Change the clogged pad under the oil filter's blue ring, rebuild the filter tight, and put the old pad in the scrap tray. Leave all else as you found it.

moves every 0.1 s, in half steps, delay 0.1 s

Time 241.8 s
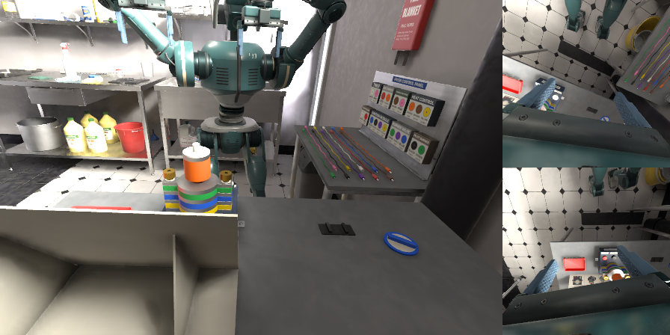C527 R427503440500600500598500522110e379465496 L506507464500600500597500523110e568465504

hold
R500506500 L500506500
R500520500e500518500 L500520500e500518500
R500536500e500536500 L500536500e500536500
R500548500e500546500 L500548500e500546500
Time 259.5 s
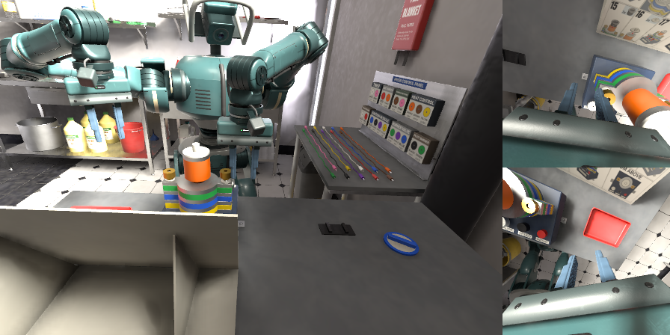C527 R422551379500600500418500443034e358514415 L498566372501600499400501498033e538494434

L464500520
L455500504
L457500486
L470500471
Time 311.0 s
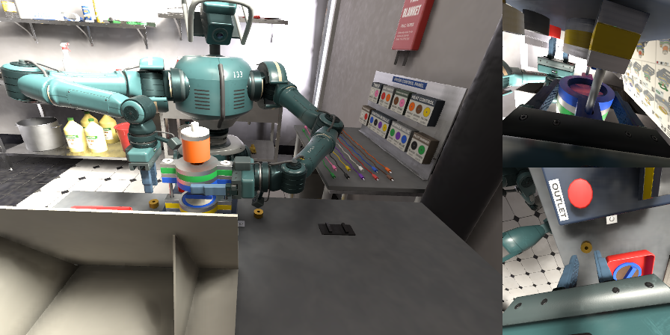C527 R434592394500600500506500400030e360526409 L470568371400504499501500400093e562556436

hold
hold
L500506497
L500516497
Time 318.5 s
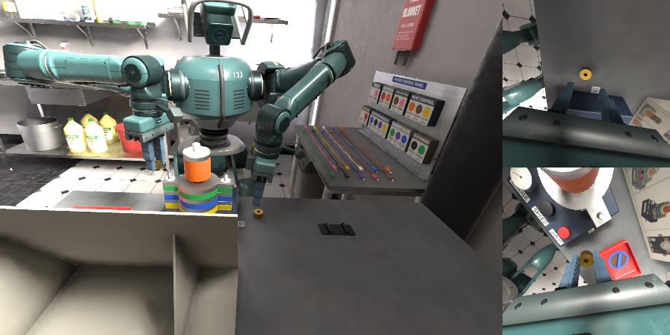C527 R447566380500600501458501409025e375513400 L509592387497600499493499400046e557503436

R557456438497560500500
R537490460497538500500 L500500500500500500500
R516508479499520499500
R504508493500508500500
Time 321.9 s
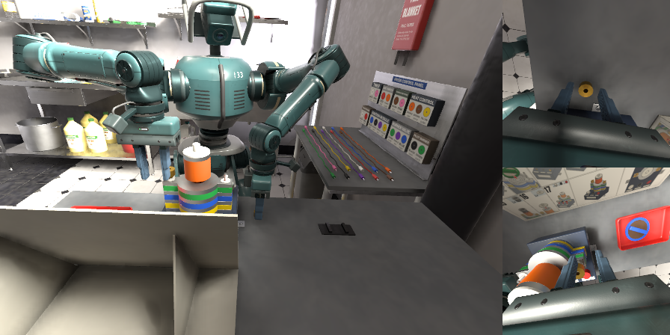C527 R448567365500600499400500500034e379511398 L509605387500600500493500400046e554509432

R497500544
R506502544503498500500
R516502537
R528502526
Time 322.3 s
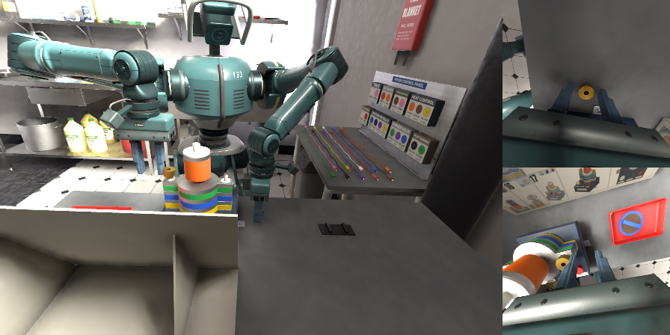C527 R446567372499600499400499500033e377510400 L509606387500600500493500400046e554510432

R541502514 L500500500
R547502497
R535502478
R518500464
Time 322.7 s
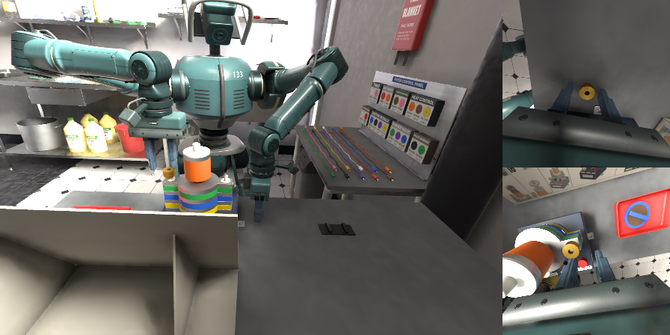C527 R453567376499600501400499498035e382510398 L510606387500600500493500400046e554510432

R504500458
R497500462
R488500467
R477502475
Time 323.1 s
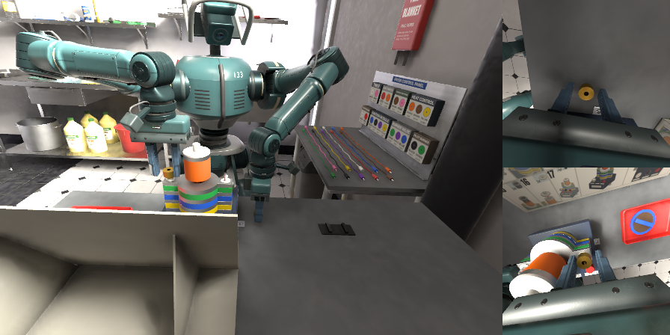C527 R455567368500600501400500498035e385510396 L510606387500600500493500400046e554510432

R464502488
R457502504
R465502522
R483502535
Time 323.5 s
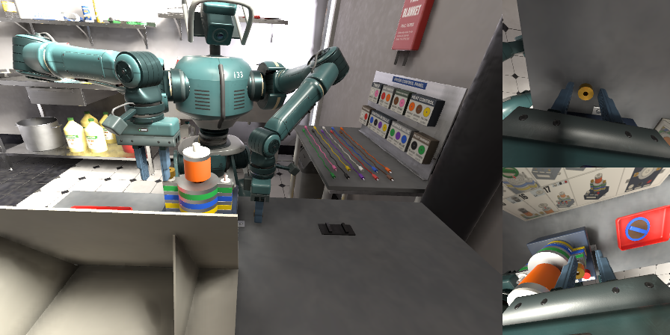C527 R448567366500600499400500500034e379511398 L509606387500600500493500400046e554510432

R496502542
R506502544
R516502537e498490504
R529502528
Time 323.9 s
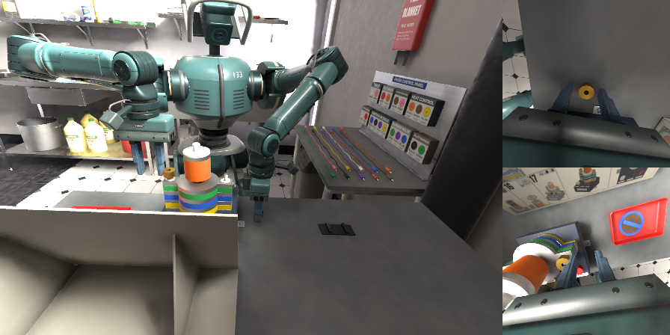C527 R446567372499600499400499500033e376511400 L509606387500600500493500400046e554510432

R542504515
R547504497
R533502480
R518502464
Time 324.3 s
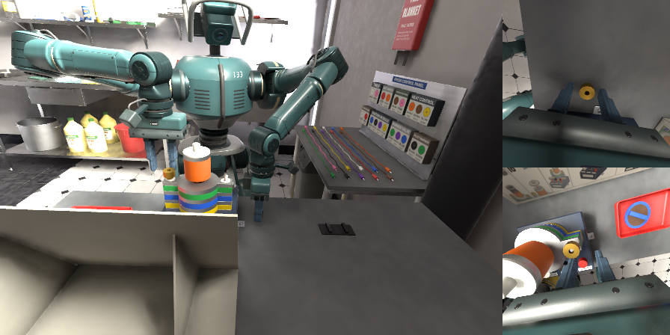C527 R454567375500600501400500498035e382509398 L510606387500600500493500400046e554510432

R504502458
R497502462
R488500467
R475500477
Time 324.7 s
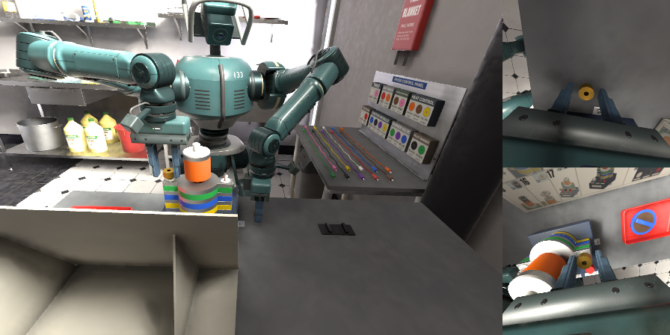C527 R455568368500600501400500498035e385510396 L510606387500600500493500400046e554510432

R464502488
R457502504
R463502522
R478500535
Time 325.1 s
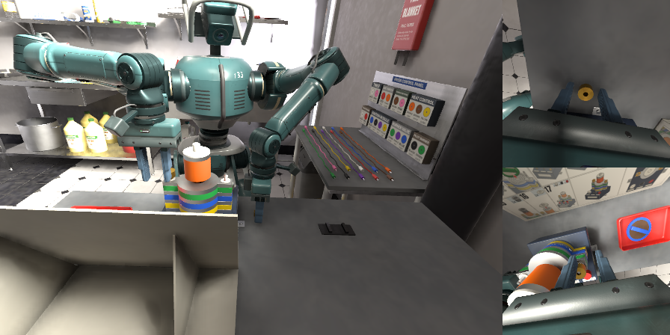C527 R449568365501600499400501500036e380511398 L510606387500600500493500400046e554510432

R487502548
R493502559
R488502563
R477502560
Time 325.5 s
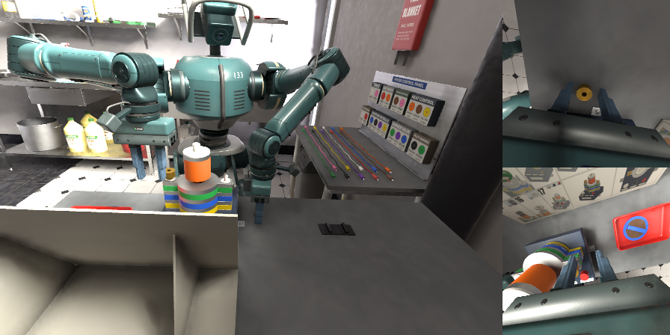C527 R448568366502600495400502504036e377511400 L510607386500600500493500400046e554510432

R500494508500500500500 B500500500
hold
R503494509
hold
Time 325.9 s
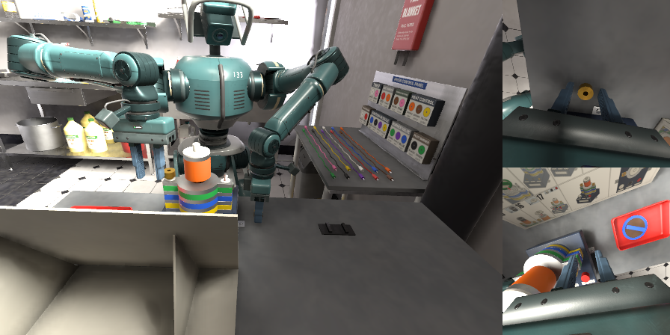C527 R447567366502600492400503508035e377512400 L509606387500600500493500400046e554510432

hold
R500494511511486500500
R497488511517478503500
R497476511516482502500
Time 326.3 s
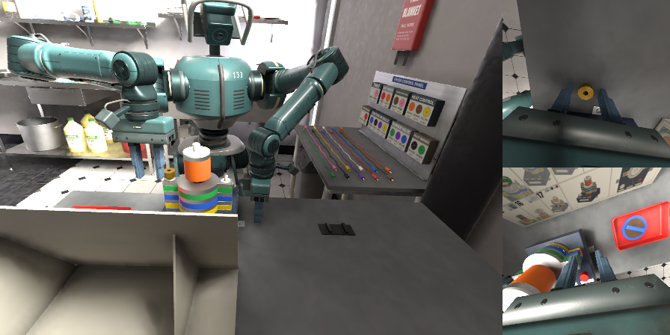C527 R447567366501600496400501502035e378512399 L510606387500600500493500400046e554510432

R502464511
R514464512503496500500
R524478511
R532492514
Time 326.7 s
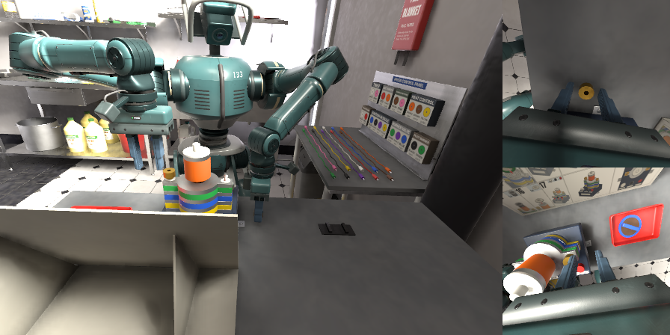C527 R448561368500600501400500496034e380509398 L510606387500600500493500400046e554510432

R535496517
R535500517
R531500512
R518502508
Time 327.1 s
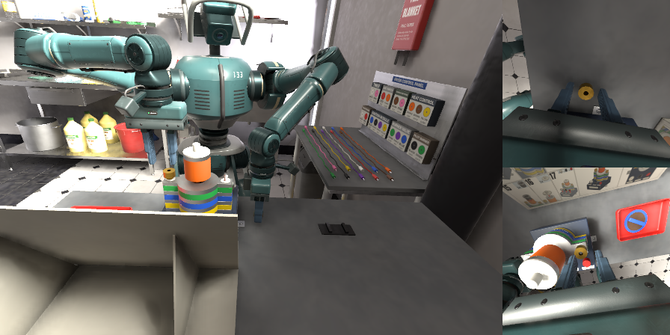C527 R456560371500600502400500496034e385508397 L510606387500600500493500400046e554510432

R506500503
hold
hold
hold
R500502500499488499500
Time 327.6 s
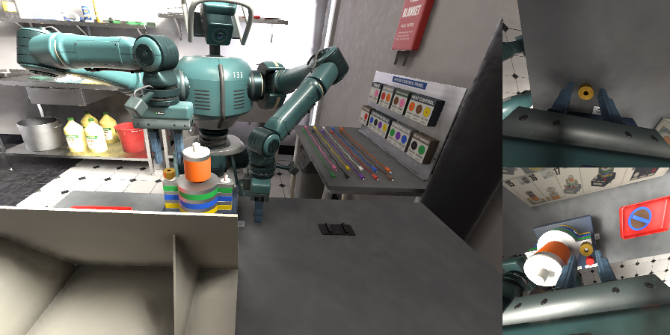C527 R457560372500600502400500496034e386508396 L510606387500600500493500400046e554510432

R500506497499472499500
R499514496500444500500e500506497
R499518496500418500500e502510496
R499520496501404499500e499516496
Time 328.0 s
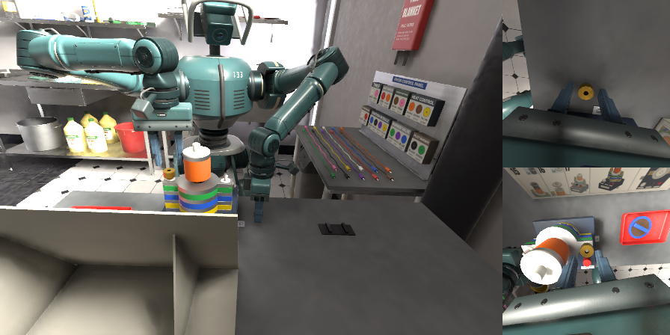C527 R456562371500600501405500468034e385510396 L510606387500600500493500400046e554509432

R499522496501400499500
R499522496500400497500
R499520496499408499500
R497512497499440499500
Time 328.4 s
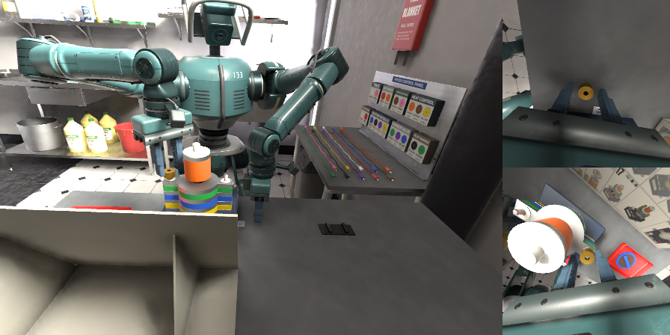C527 R456567371500600502449501414034e385514395 L510606387500600500493500400046e554510432

hold
R500500500
hold
hold
R500500500500484500466
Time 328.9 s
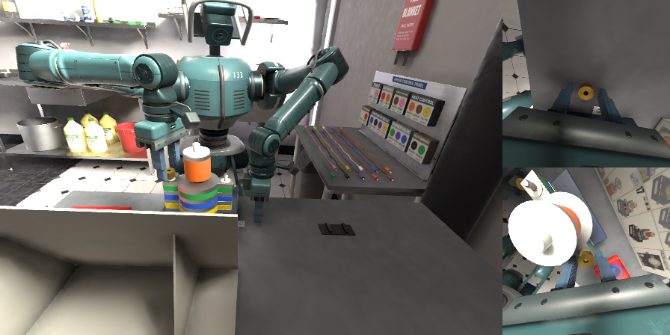C527 R456568370500600501465501406034e385515395 L510606387500600500493500400046e554510432

R500500500500462500500
R500500500500426500500e501502499
R500500500501396499500
R500500500501378499500
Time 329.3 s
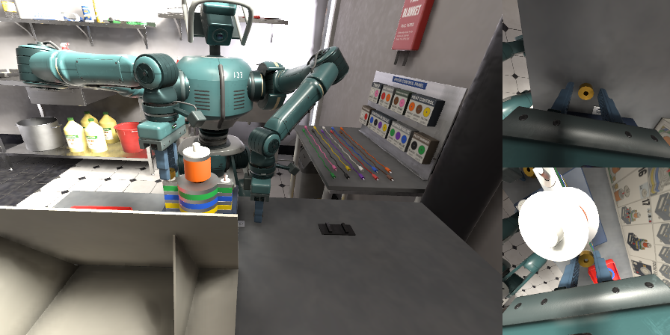C527 R456568370500600501512501401026e385516394 L510606387500600500493500400046e554510432

R500500500501376499500
R500500500501374499500e499508499
R500500500501372499500
R500500500501374499500
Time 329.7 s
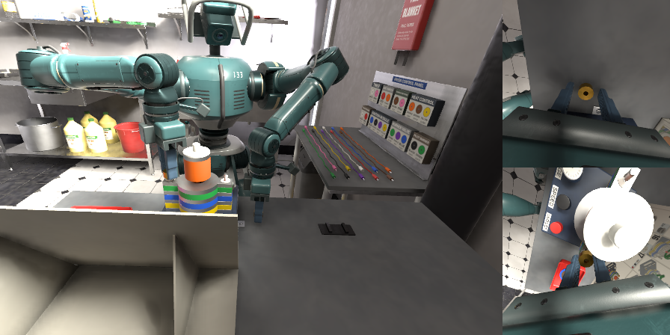C527 R456568370500600501578501438024e385518394 L510606387500600500493500400046e554510432

R500500500503382497500
R500500500503424497500
R500500500501470499500
hold
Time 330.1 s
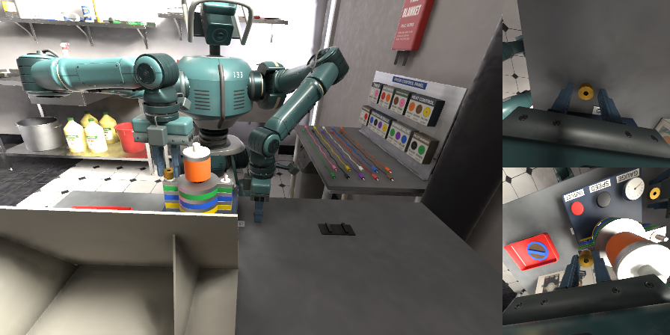C527 R456568370500600501600500500024e385520393 L510606387500600500493500400046e554510432

hold
R500500500501500499510
Re497492503
hold
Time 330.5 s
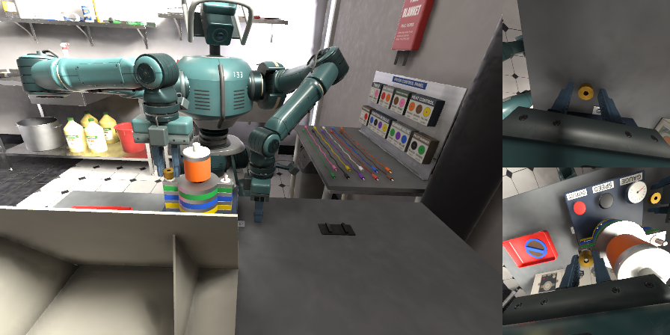C527 R456568370500600502600500501029e385519393 L510606387500600500493500400046e554510432

hold
R499500501
R492500515
R485500528
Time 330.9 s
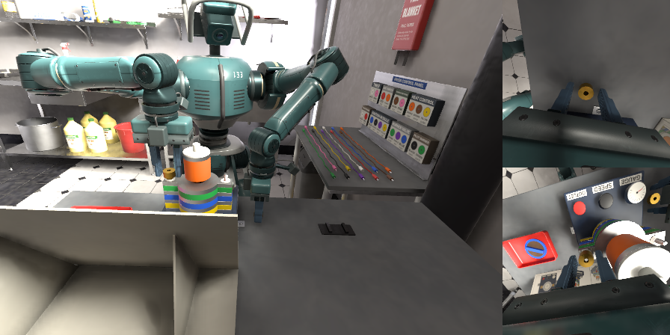C527 R456568371500600502600500501034e384519394 L510606387500600500493500400046e554510432

R477500528
R468500516
R460500502
R459500486499502501500
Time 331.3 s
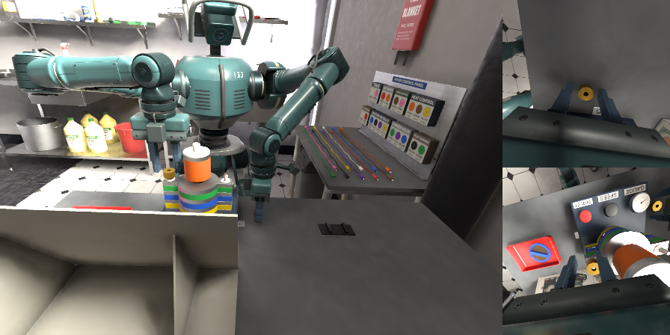C527 R452568376501600502600499502035e378520396 L510606387500600500493500400046e554510432

R473500471
R488500461
R501500455
R511500459
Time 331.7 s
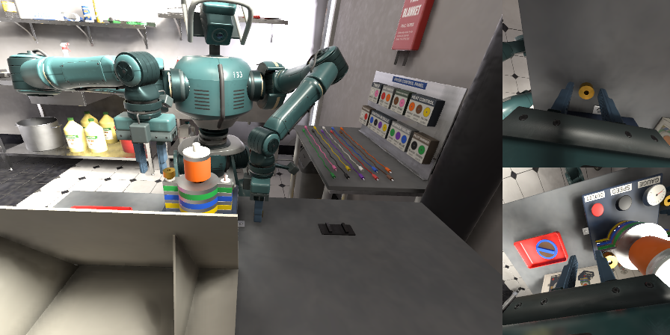C527 R446567371500600502600500501033e377520397 L509606387500600500493500400046e554510432

R524500470
R536500480
R544500497
R541500514
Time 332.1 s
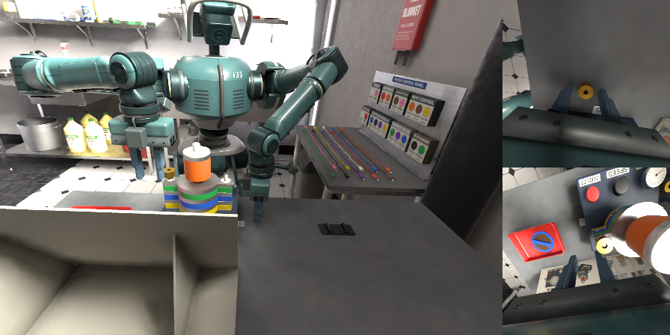C527 R450567365500600501600500501034e382520394 L509606387500600500493500400046e554510432

R527500529
R516500543
R500502544
R493500537
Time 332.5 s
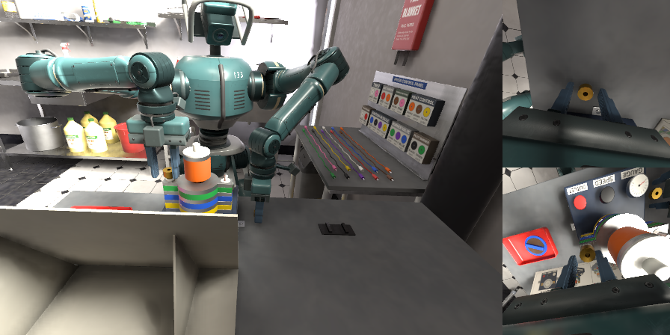C527 R455567370500600501600500501035e383520394 L510606387500600500493500400046e554510432

R482500528
R468500519
R459500503e467498517
R461500485
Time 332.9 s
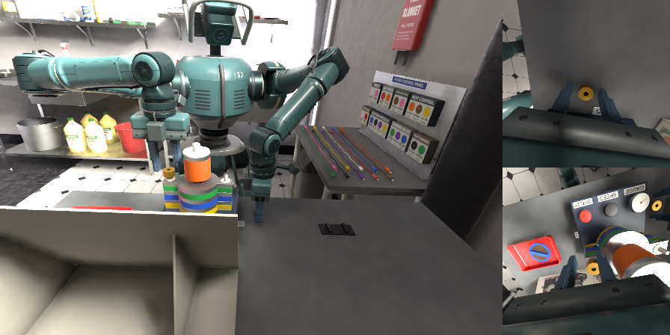C527 R452567376500600501600499502035e378520397 L510606387500600500493500400046e554510432

R475500471
R490500460
R501500455
R510500461
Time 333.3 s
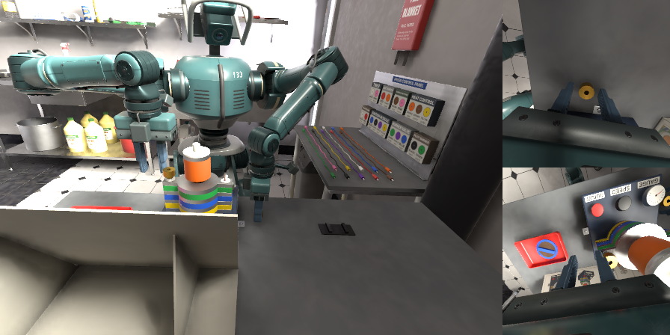C527 R446567370500600502600500501033e377520397 L509606387500600500493500400046e554510432

R522500471
R535500478
R545500496
R543500514
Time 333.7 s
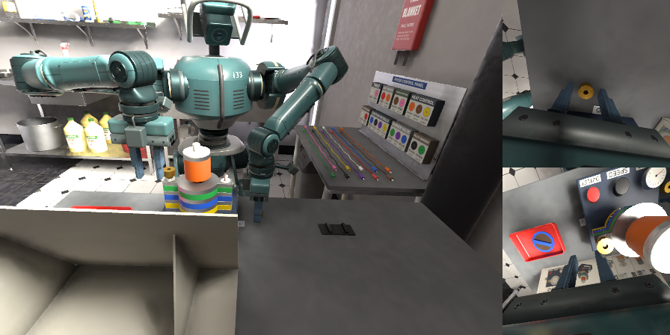C527 R450567365500600501600500500034e382520394 L509606387500600500493500400046e554510432

R527500529
R514500541
R500500544
R493500537
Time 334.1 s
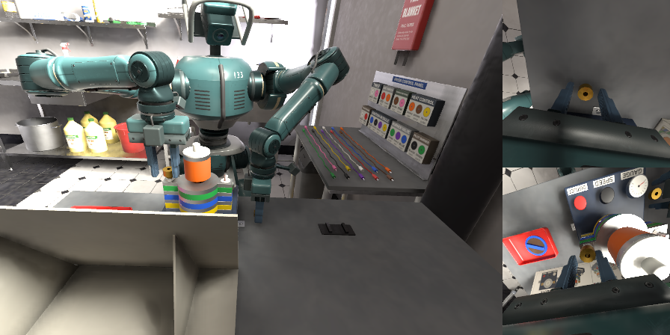C527 R455567371500600501600500501035e383520394 L510606387500600500493500400046e554510432

R481502526
R470500517
R460500502
R462500486
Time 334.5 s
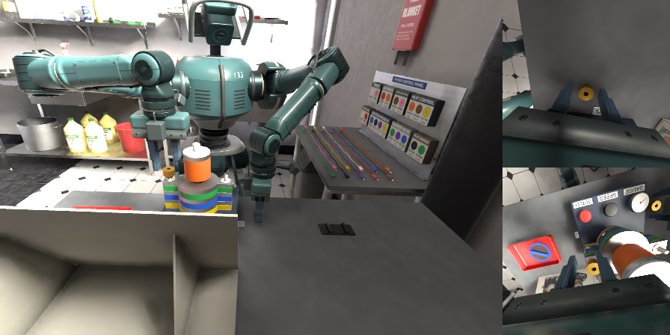C527 R451567376500600502600500502034e378520396 L510606387500600500493500400046e554510432

R477500472e490496507
R490500463
R503500459
R511500462
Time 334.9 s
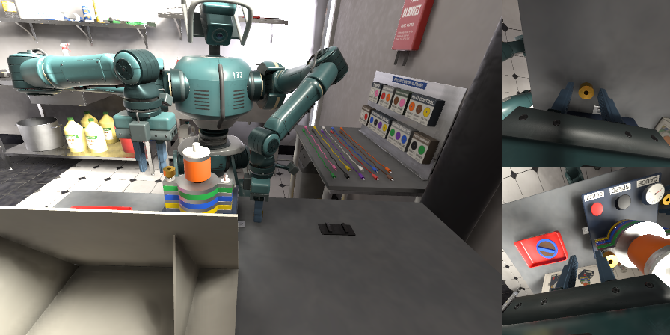C527 R446567371500600502600500501034e377520397 L509606387500600500493500400046e554510432

R521498472
R533498483
R541500497
R539500512
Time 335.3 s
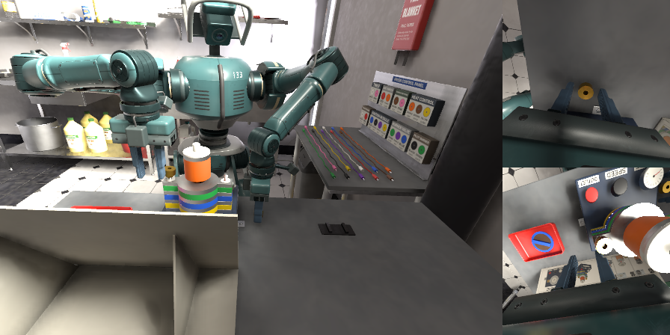C527 R450567365500600501600500500034e383520394 L509606387500600500493500400046e554510432

R532498528
R522500537
R511500523
hold
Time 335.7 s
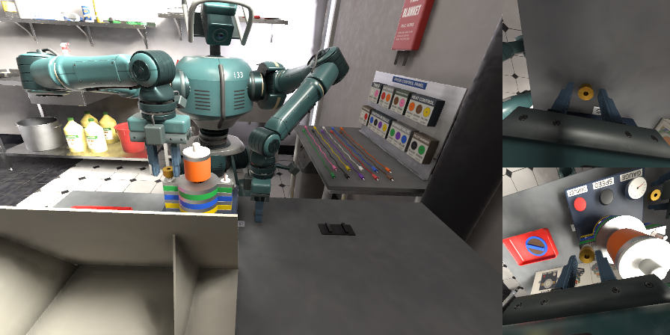C527 R456567370500600501600500501034e385519394 L510606387500600500493500400046e554510432

hold
hold
R500500500500500500466
hold
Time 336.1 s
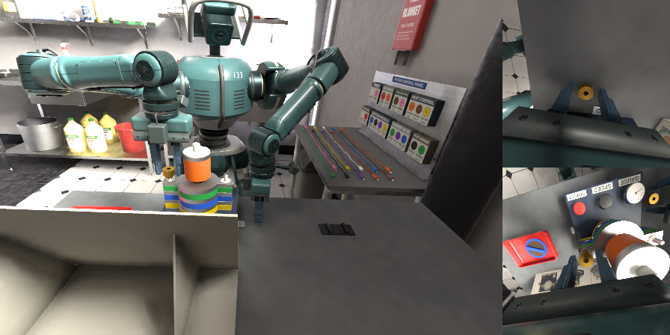C527 R456567370500600501600500501029e385519393 L510606387500600500493500400046e554510432

hold
hold
R500500500500498500500
R500498500500488500500
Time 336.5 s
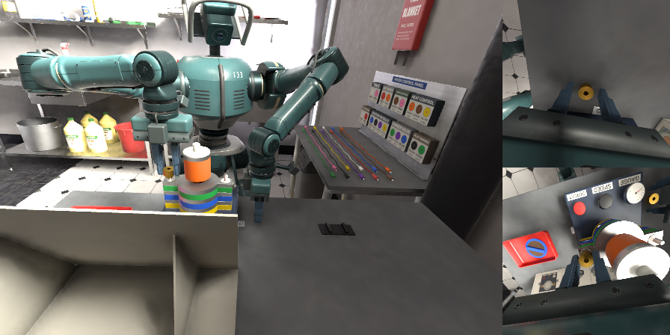C527 R456567370500600501600500501024e385519393 L510606387500600500493500400046e554510432

R500498500500472500500
R500494500500438500500
R500492500501412499500e500498500
R500494500501434499500
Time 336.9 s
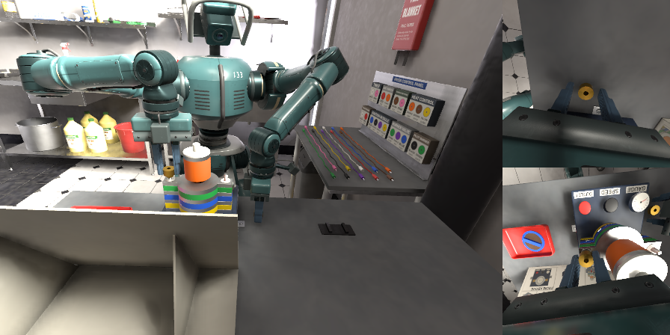C527 R456566371500600501595500532024e385520393 L510606387500600500493500400046e554510432

R500498500500472500500
hold
R500500500
R500496500
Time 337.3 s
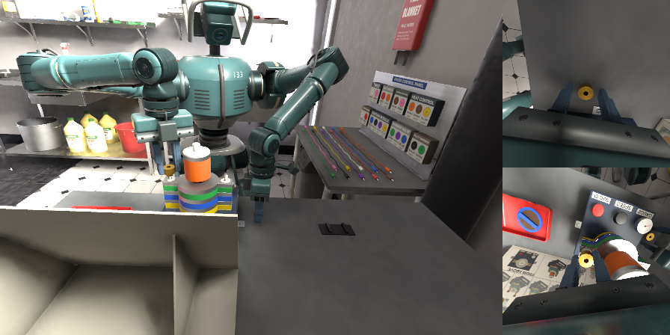C527 R456566370500600502586499551024e385519393 L510606387500600500493500400046e554510432

R500480500
R497466503
R482478519499494499500
R465506539499490499500
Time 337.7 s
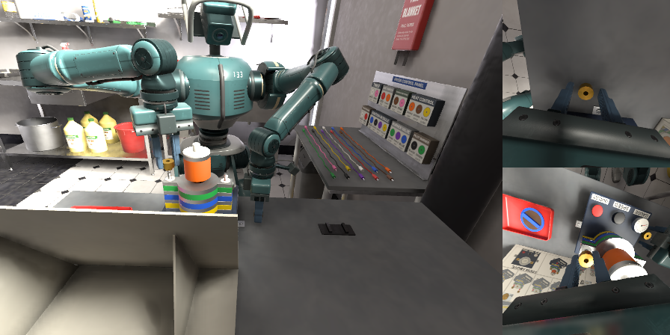C527 R454561373500600501585499553024e384518394 L510606387500600500493500400046e554510432

R450540552500486500500
R442566561500484500500
R440580565499482501500
R440582565499482501500
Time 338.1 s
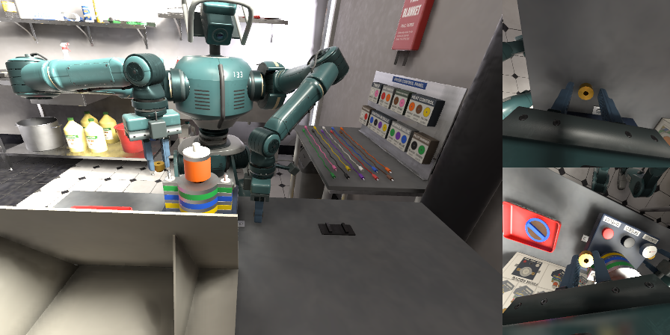C527 R444573384500600500579500561024e370524401 L510606387500600500493500400046e554510432

R449584556500484500500
R458590545500488500500e455528537
R474592528500492500500
R488590514
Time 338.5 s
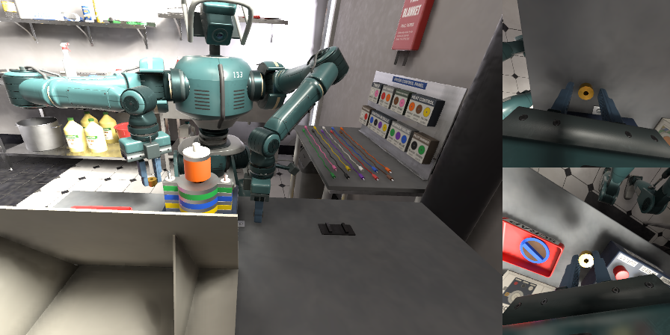C527 R435591394500600499573500568024e361531408 L509606387500600500493500400046e554510432

R497578503
R500562500
R500544500
R500530500
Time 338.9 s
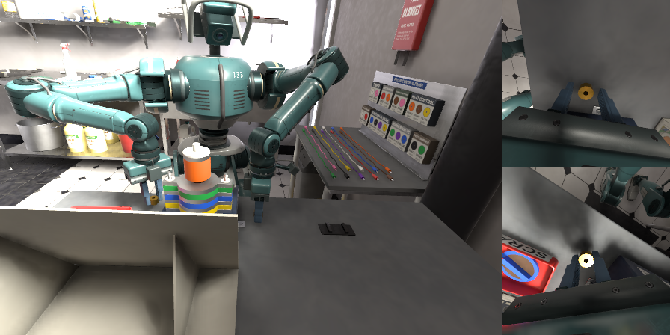C527 R434605394500600500573500569024e361536407 L510606387500600500493500400046e554510432

R501514499
R500506500
hold
hold
R500506500500500500512
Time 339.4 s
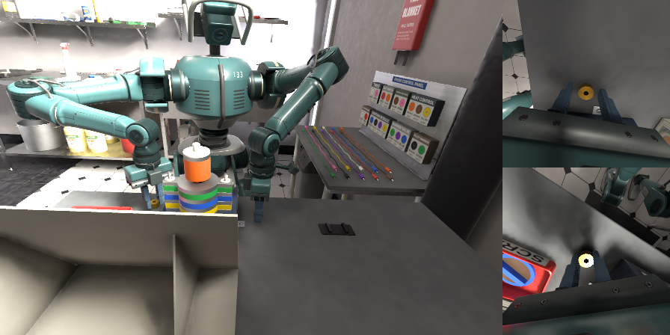C527 R434606394500600500572500569024e361537407 L510606387500600500493500400046e554510432

hold
hold
R500500500
R500496500
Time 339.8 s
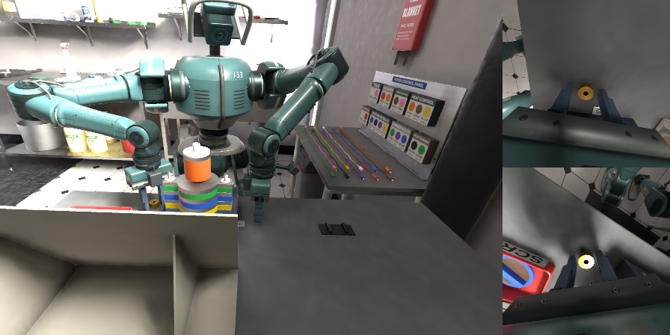C527 R434607394500600500572500569036e361537407 L510606387500600500493500400046e554510432

R500478500
R500454497500502500500
R502430493500514500500
R506416486500530500500
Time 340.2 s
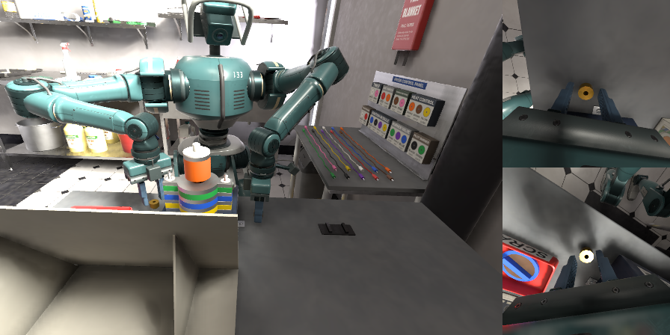C527 R435596393500600499577500564036e361534408 L510606387500600500493500400046e554510432

R511410473500558500500e509462492
R512410461500584500500
R516418452500600500500
R517428448501608499500
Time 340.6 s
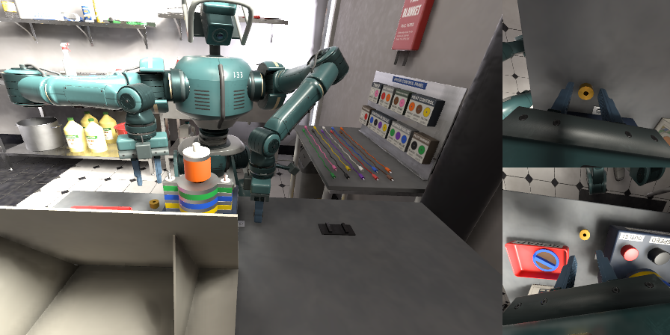C527 R437580386500600499598500518036e364527405 L510606387500600500493500400046e554510432

R519432447501612499500
R519432447500614500500e533466480
R523438451500612500500e536464480
R530446456499612499500e539466480
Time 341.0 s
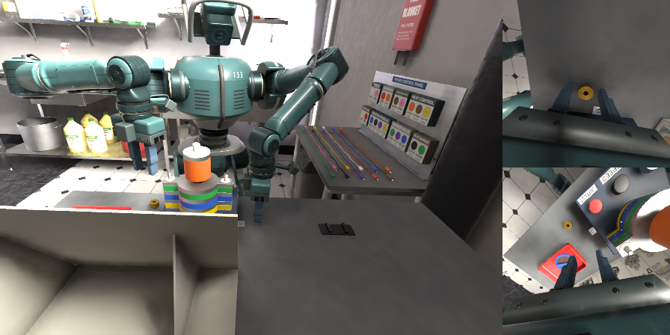C527 R441566375500600500581500441036e371521401 L510606387500600500493500400046e554510432

R548466469500612500500
R563486482500610500500
R563500491499592501500
R551504496497570500500
